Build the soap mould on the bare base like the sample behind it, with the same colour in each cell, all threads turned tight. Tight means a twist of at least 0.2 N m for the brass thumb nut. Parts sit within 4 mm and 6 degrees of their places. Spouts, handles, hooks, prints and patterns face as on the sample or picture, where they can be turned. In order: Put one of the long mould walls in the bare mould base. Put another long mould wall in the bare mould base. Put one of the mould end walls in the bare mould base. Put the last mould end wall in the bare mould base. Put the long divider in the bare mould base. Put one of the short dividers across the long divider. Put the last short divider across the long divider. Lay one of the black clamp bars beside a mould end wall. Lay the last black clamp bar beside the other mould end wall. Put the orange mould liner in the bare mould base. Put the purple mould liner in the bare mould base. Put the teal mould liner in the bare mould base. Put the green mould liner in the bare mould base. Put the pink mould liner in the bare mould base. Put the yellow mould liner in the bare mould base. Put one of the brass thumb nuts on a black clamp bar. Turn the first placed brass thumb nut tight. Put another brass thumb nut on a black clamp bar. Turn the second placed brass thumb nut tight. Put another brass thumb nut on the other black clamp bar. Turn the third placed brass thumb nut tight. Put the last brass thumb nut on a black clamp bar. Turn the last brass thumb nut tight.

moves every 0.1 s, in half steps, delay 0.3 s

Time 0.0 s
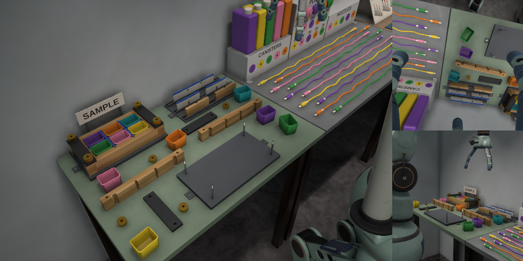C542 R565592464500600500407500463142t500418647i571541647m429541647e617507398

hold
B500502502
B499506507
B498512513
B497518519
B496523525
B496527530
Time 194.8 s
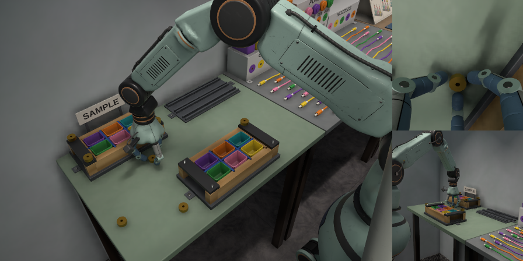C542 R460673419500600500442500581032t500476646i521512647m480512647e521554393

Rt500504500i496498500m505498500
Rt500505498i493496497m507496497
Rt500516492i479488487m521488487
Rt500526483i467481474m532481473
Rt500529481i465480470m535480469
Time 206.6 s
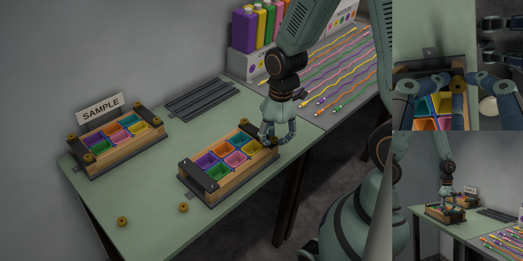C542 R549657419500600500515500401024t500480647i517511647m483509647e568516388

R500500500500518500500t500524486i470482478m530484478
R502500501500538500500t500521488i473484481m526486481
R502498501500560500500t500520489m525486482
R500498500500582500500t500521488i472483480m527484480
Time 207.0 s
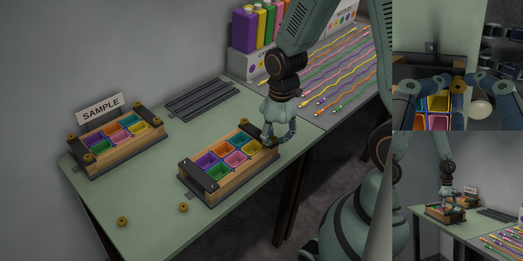C542 R549657419500600500524500403019t500483646i516509646m485508646e568516388

R500498500500598500500t500520489i473484481m526485481
R500498500501604498500t500523487i470482478m529484479
R500498500501606498500t500525485i467481474m532482475
R500498500500608500500t500528482i464479470m534480471
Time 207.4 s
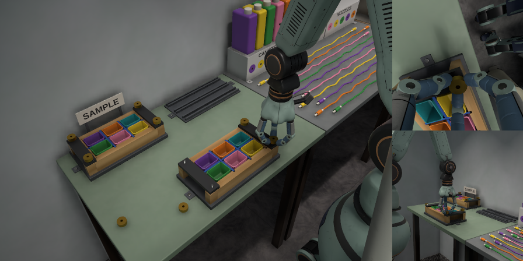C542 R549657419500600500472500404019t500483646i515509646m485508646e568516388

R500498500500610500500
R500498500500610500500
R500498500502610501500
R500498500502610501500
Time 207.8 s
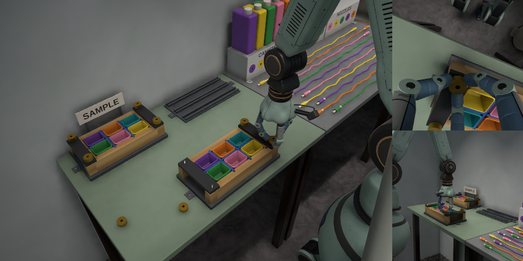C542 R549657419501600500411501454018t500483646i515509646m485508646e568516388

R500498500500610500500
R500498500500608500500
R500498500500608500500
R500498500500608500500m535482470
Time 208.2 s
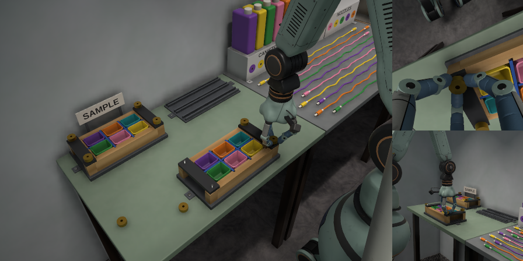C542 R549657419500600500406500534018t500483646i515509646m485508646e568516388

R499498502500606500500
R499498502500606500500
R500498500502608501500
R499498502503608500500
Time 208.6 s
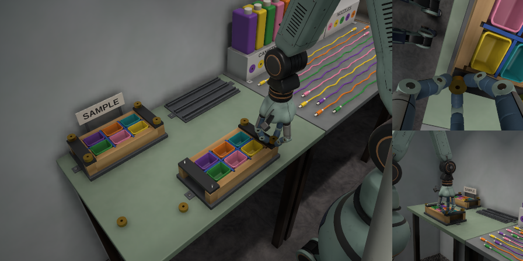C542 R549657419501600499461501592018t500483646i515509646m485508646e568516388

R499498502500608500500
R499498502500610500500
R499498502500610500500
R499496502500608500500
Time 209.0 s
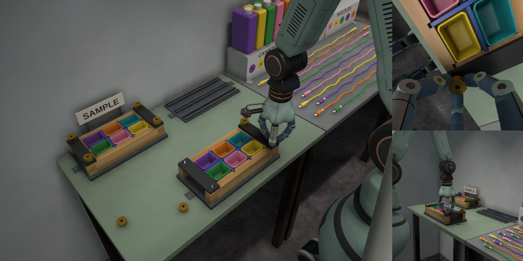C542 R549657419501600500540500592018t500483645i515509646m485508646e568516388

R499496502500608500500
R499498502501610498500
R500498500503608500500
R500496500502606501500
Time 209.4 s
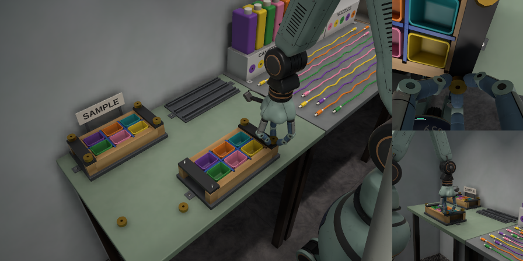C542 R549657419501600499594500533018t500483645i515509646m485508646e568516388

R500496500500604500500t500521488i473483480m528485480
R500498500500582500500t500508497i490494495m511494495
R500496500500556500500t500499500i500501500m499500500
R502496501500530500500t500497500i502502500m497501500
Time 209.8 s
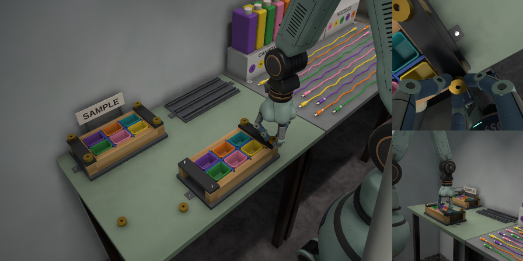C542 R549657419500600500589500454018t500483645i515509646m485508646e568516388

Rt500496499i503502499m496502499
R500500500t500493500i506503500m494503500
Rm494503500
R500500500500496500500t500493501i506503500m494504500
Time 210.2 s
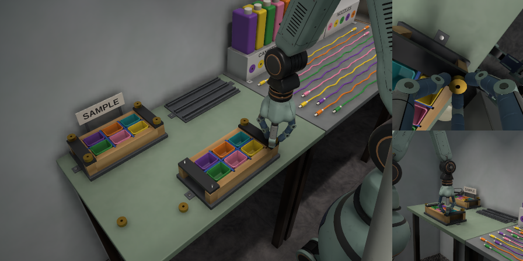C542 R549657419500600500566499425024t500480646i517511647m482510647e568516388

R500500500500484500500i504502500
R500500500500466500500
R500500500500438500500
R500500500500412500500i501500500
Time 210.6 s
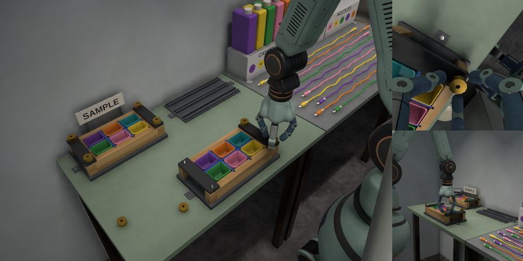C542 R549657419500600500568500427039t500472646i523514646m476514646e568516388

R501500498500396500500
R501500498500392500500
R500500500500390500500
R500500500498392499500
